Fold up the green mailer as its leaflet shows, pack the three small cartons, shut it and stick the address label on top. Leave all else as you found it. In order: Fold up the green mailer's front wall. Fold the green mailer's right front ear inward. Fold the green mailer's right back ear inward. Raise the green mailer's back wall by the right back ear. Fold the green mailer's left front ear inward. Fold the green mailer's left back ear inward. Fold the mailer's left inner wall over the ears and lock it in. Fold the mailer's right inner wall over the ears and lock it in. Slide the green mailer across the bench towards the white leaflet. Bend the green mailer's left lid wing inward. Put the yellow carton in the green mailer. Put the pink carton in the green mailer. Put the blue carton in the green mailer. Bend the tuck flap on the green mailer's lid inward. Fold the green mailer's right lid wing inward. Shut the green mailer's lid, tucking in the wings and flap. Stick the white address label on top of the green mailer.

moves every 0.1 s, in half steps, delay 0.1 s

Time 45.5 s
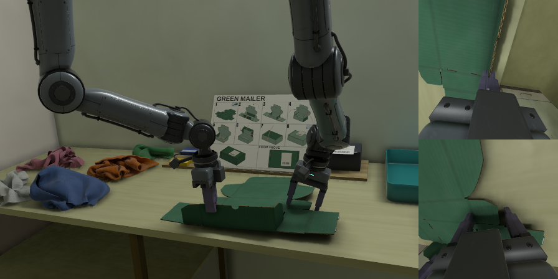C515 R558627510476597510589526462070e549522436 L493617495505600497460499408003e414524470

hold
hold
R492500508
R487500514
R486498513
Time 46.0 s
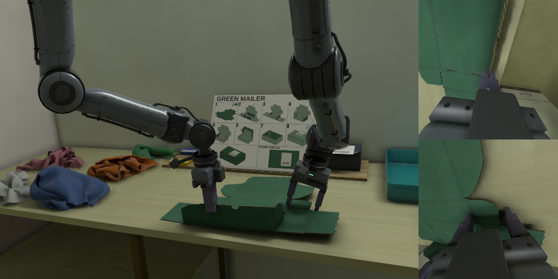C515 R557627511476597510589526462070e549522437 L493617495505600497460499408003e414524470

R487496505
R490488502
R493480501
R490472504 L498508495
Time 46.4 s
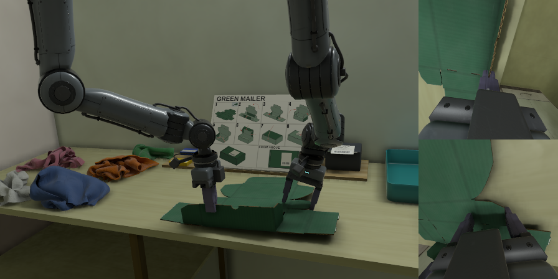C515 R555626513477597510589526462071e548522437 L493617495505600497460499408003e414524470

R483468504 L499510493496500498500
R475474507 L499510493499500502500
R469484511 L500512494500500504500
R463490515 L502512494500500506500
